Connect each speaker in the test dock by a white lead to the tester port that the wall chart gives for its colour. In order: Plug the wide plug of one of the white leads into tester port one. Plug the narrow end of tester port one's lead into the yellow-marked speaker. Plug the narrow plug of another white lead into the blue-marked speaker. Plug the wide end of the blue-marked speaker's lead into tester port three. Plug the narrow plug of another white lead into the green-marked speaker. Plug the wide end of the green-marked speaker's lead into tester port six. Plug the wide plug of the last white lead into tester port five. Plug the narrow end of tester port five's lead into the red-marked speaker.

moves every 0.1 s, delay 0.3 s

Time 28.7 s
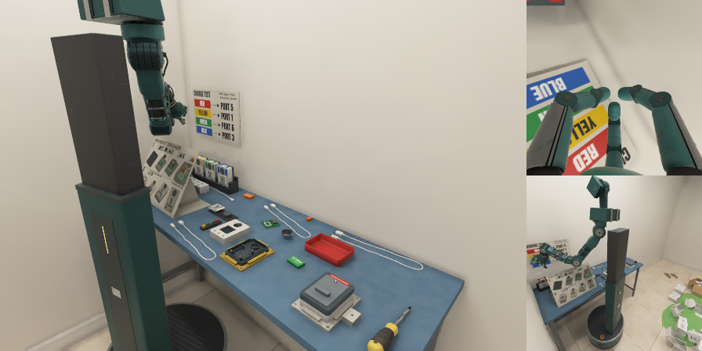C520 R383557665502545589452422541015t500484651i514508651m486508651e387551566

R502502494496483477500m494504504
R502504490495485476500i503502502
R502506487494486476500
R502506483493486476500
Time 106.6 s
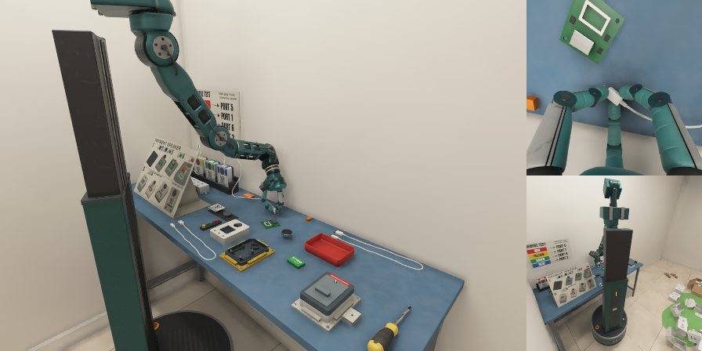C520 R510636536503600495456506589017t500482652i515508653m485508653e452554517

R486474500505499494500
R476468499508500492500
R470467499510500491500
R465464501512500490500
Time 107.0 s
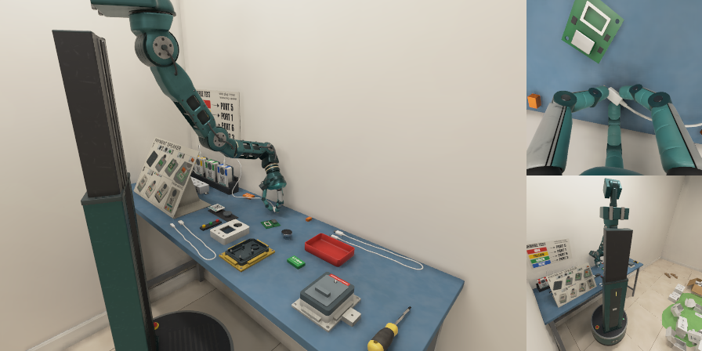C520 R509634536504600496455506589017t500482652i515508653m485508653e450556515

R461461505514500490500
R459460511517500492500
R459461517519500494500
R460465524519501496500
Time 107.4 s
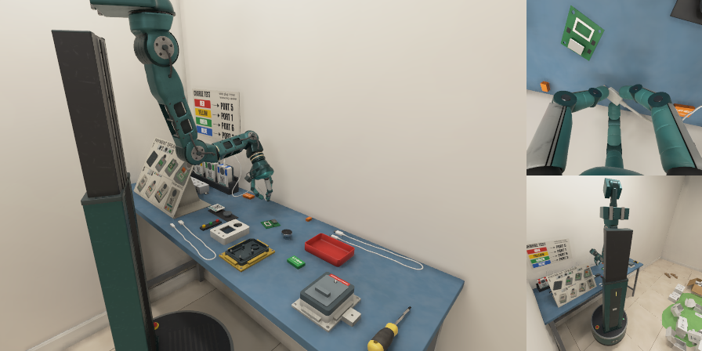C520 R498619537518598510455499589017t500482652i515508653m485508653e431565502

R461470531520502499500
R463477538520503502500
R465484544520503504500
R467491548518504506500
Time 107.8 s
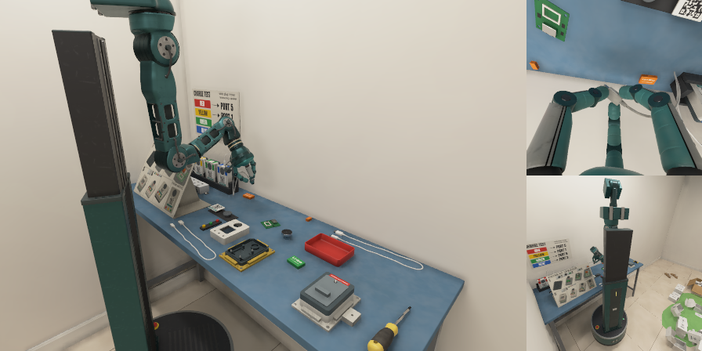C520 R481603544528590534455481587017t500482652i515508653m485508653e418567490

R467496550516505508500
R467501551513506510500
R466506551511506512500
R466508550509507512500
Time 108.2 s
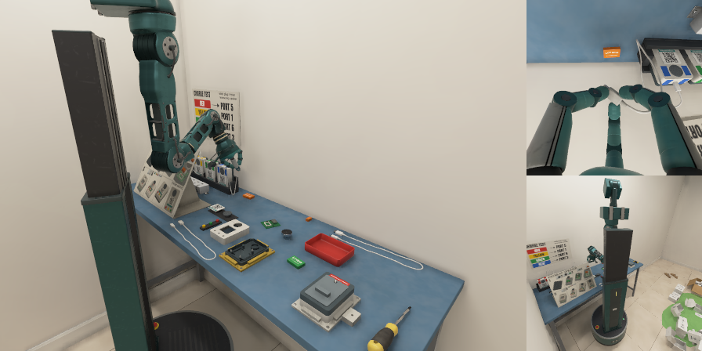C520 R466595562527579555461456581017t500482652i515508653m485508653e417567489

R465510548507509512500
R462511547505510513500
R460512545503511514500
R458512543501512514500
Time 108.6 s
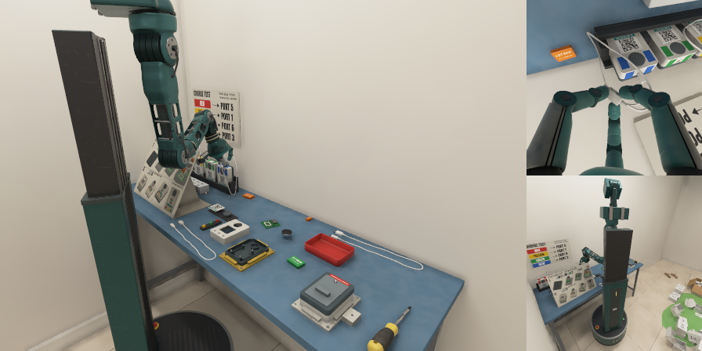C520 R452597583522572565477439576017t500482652i515508653m485508653e420566499

R456512541499514513500
R454512539496517513500
R452511536494519513500
R452508532493521512500
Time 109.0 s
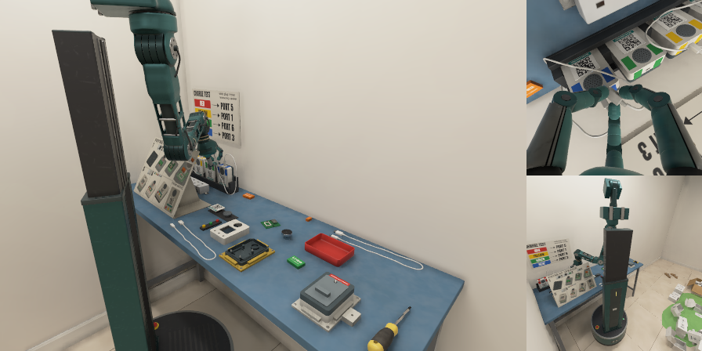C520 R435602602520573565501433575017t500482652i515508653m485508653e419563514

R453505527492523510500
R457502522491525508500
R463499517491526505500
R473497510493520503500
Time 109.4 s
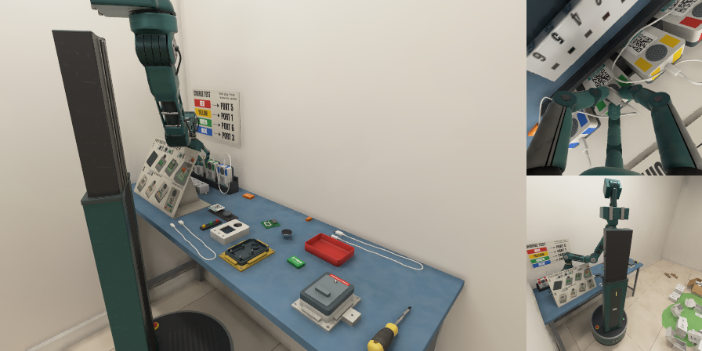C520 R415607617524581553533442574017t500482652i515508653m485508653e414554534

R487497503497509502500
hold
R502500499
hold
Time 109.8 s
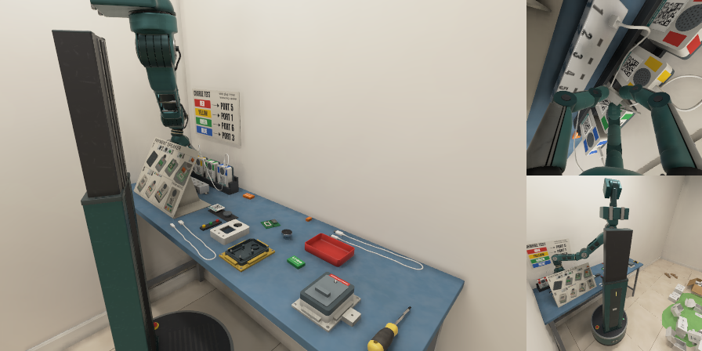C520 R400607625533589533562454563017t500483652i515508653m485508653e405538552

hold
R500501500
R500507500e500506500
R500515500e500514501
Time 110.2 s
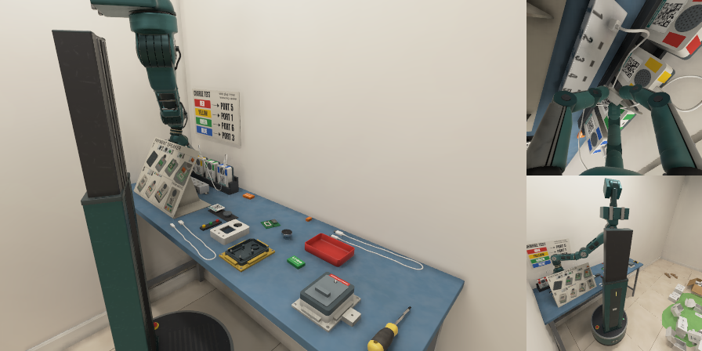C520 R399607624532589532563454563017t500483652i515508653m485508653e405537553

R500521500e500519501
R500524500e499520501
R500524500e500520501
R500520500e500521500
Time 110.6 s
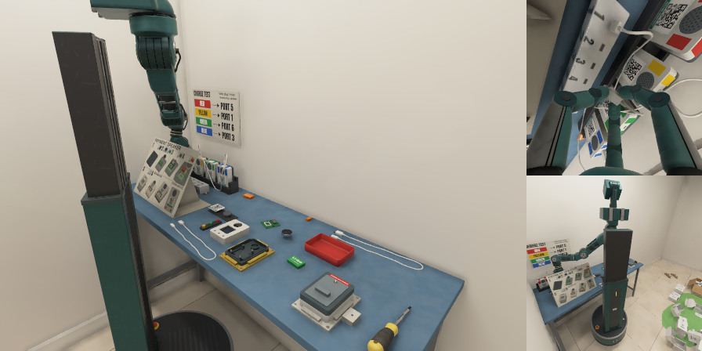C520 R399610624532589532563454563017t500483652i515508653m485508653e405540553

R500512500e500520499
Re500511499
hold
hold
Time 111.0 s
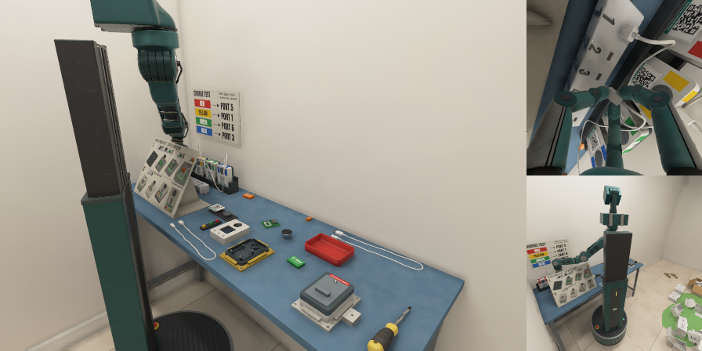C520 R399620624532589532563454563017t500483652i515508653m486508653e405548553

hold
hold
R499507502500501500500
R498513503
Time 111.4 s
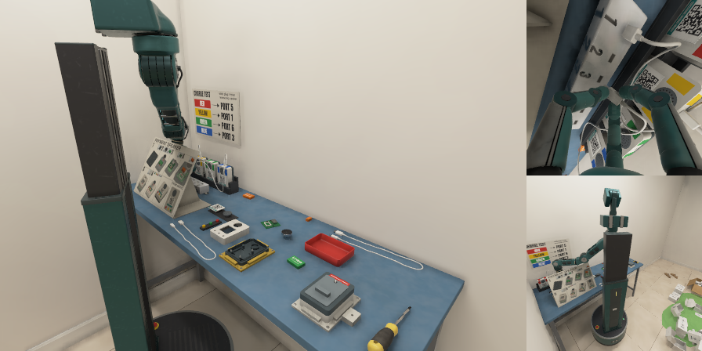C520 R399621624532589532563454563017t500483652i515508653m486508653e405551553

R499511502499501500500
R500506500
R501504499
R502504497
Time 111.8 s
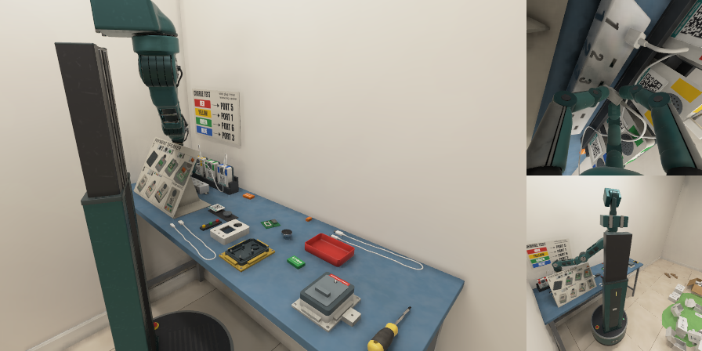C520 R399625625533589532564455562017t500483652i515508653m486508653e404549555

R502504498
R501504499
R499502499
R497500498499500501500
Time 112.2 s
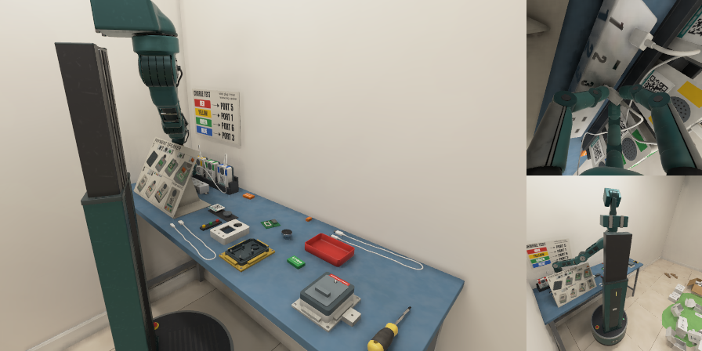C520 R399626625533589531564455562017t500483652i515508653m485508653e404548556

R496499497498500502500
R496498497498500502500i496498498
R496499496498500502500
R496499496
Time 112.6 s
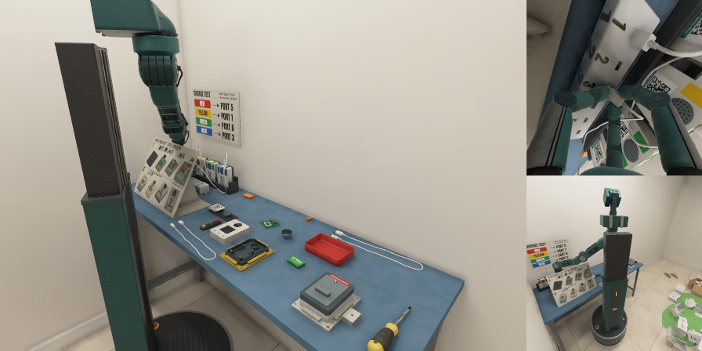C520 R399627624532590530565456562017t500483651i515508653m485508653e404548556

hold
hold
hold
hold
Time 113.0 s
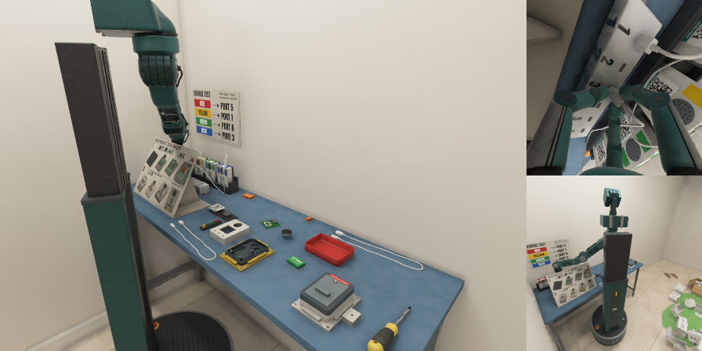C520 R397626623530591528566459563017t500483651i514508653m485508653e404548555

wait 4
Rt500507496i487492492m513492492
Rt500518490i474485482m526485482
R499500499499500501500t500527483i464479468m537479468
R499499499499500502500t500520487i464479468m536479468
